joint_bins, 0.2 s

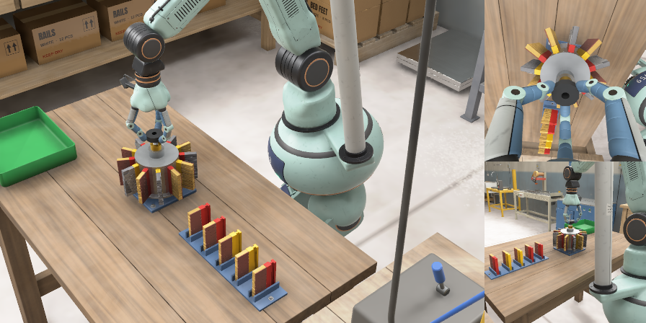R joints -17 7 108 -3 56 -166, 392 122 177, -1 0 -100, -100 -9 1, 37, tips 0 -26 145, 23 14 145, -23 13 146. Torso joints 203. Base. Camera 528 1509 1120, -20 -78 -60, -97 25 0

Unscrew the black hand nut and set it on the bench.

126 125 121 128 138 129 40 128 128 128 128 128 128 128 128 128 128 128 128 128
